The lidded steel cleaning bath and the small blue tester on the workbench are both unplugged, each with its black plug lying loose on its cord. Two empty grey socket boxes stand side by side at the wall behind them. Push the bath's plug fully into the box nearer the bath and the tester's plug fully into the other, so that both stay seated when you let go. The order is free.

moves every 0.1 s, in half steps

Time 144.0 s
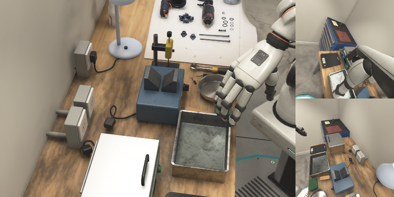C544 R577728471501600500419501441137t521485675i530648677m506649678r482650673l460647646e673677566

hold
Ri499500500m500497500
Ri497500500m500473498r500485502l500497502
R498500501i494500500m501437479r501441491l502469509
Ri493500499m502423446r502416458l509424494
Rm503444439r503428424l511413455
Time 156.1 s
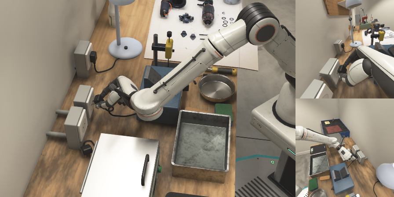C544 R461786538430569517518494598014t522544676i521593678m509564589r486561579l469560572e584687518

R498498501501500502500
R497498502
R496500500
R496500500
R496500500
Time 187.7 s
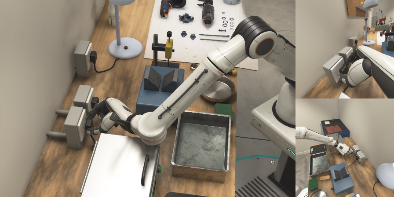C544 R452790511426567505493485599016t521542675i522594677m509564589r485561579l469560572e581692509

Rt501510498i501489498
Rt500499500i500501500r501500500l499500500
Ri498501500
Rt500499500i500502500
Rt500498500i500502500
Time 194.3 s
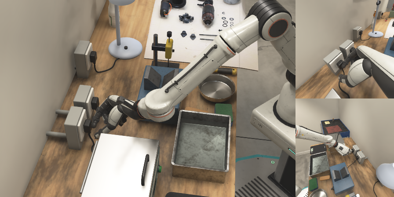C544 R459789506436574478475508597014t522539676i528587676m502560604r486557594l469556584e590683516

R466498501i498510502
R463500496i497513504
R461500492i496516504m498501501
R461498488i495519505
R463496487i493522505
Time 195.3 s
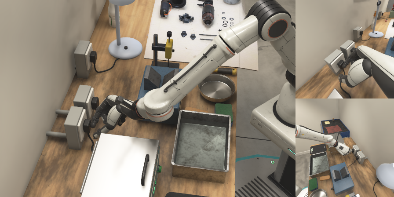C544 R458789505436573477475508596016t522539676i524593677m503558602r486557594l469556584e590682516

R520506498i492517501m498503503
R513500502i492505500m499502502
R507498501i503489500m499503504
Ri509483499m500502502r499500500
R504498500i510482499m500503504
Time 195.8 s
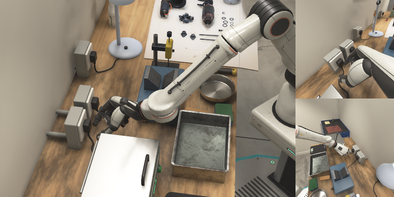C544 R461790504436573477474508596025t522539676i521611679m500558602r486558594l469556584e592681517

Ri507486499m501502501
Rm501503503l501500500
Rm501501501
hold
Ri499499500m500501502
Ri499499500
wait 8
Ri499498499
hold
Rm500501501
Ri499499500
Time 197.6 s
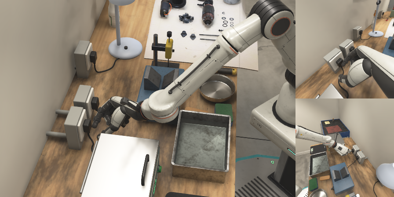C544 R461789504436573476473508596018t522539676i531596678m502561604r486557594l470556584e592681517

hold
Rr501499500
hold
hold
hold
hold
hold
hold
hold
hold
hold
hold
Rr499500500
Rm501501501
hold
Ri499499500
Ri499499500m500501501
hold
hold
Ri499498500
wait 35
Rm499501501
R504492500
R520474498
R538454494t500493500i499505499
R551440492t500487500i499511499r501500500
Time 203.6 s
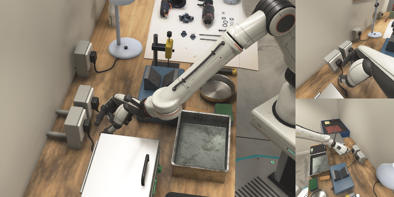C544 R465784504436573476473508596020t522538676i530596678m502561605r485557594l470556584e597678518

R555440492t500483500i502516500
R552442491
R546446492i501506500
R536458494i499502500
R526470497i497500500
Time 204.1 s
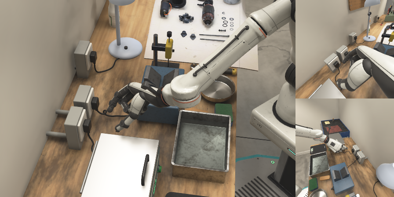C544 R478770501436573477474508596045t522521676i531612678m502562605r486557594l470556584e612670521

R515486498i497500500
Ri497500500
Ri497500500
hold
R501498502
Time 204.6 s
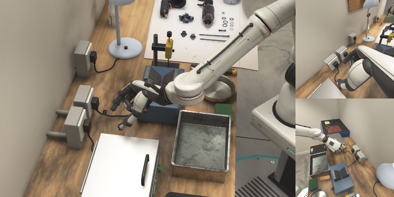C544 R480768501436573476474508596046t521521676i527613678m502562605r486557594l470556584e614669522

Ri498499500
hold
hold
hold
hold
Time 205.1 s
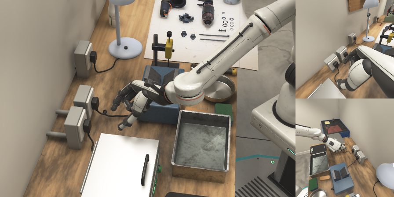C544 R479768501436573476473508596046t521521676i526613678m502562605r486557594l470556584e614669522

Ri498499500
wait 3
Ri498498500
hold
hold
Ri498498500r499500500
hold
hold
Ri498498500
Rm500501501
hold
Rr501500500
Rm501501501
hold
Ri498498499
Ri498498499
Ri498498500
Ri498498500
hold
Ri498497500
done
